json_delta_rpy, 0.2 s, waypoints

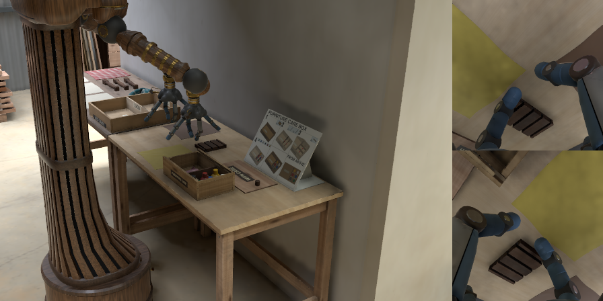R 495 -239 988, 0 0 -100, 4 100 0, 34, tips 0 -27 179, 146 0 158, 0 27 179, -144 0 160. L 504 41 998, 0 1 -100, 4 100 1, 33, tips 0 27 179, 145 0 159, 0 -26 179, -146 0 158. Base. Camera -839 -2603 2045, 50 77 -39, 84 -54 1

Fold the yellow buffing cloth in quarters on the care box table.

{"right": {"position": {"x": 5.2, "y": 6.0, "z": -8.5}, "rotation": {"roll": 0.1, "pitch": -0.1, "yaw": 0.0}, "thumb": {"thumb_x": 0.0, "thumb_y": 0.0, "thumb_z": -0.5}, "index": {"index_x": 0.0, "index_y": 0.0, "index_z": -0.1}, "middle": {"middle_x": 0.0, "middle_y": -0.1, "middle_z": -0.5}, "ring": {"ring_x": -2.9, "ring_y": 0.0, "ring_z": -2.8}}, "left": {"position": {"x": 5.2, "y": -21.4, "z": -10.0}, "rotation": {"roll": -0.2, "pitch": -0.2, "yaw": 0.0}, "thumb": {"thumb_x": 0.0, "thumb_y": 0.4, "thumb_z": -0.1}, "index": {"index_x": 0.9, "index_y": 0.0, "index_z": -0.5}, "middle": {"middle_x": 0.0, "middle_y": -0.5, "middle_z": 0.2}, "ring": {"ring_x": -0.2, "ring_y": 0.0, "ring_z": -0.1}}, "base": {"forward": 0.1, "left": 0.0, "turn_left": 0.0}}
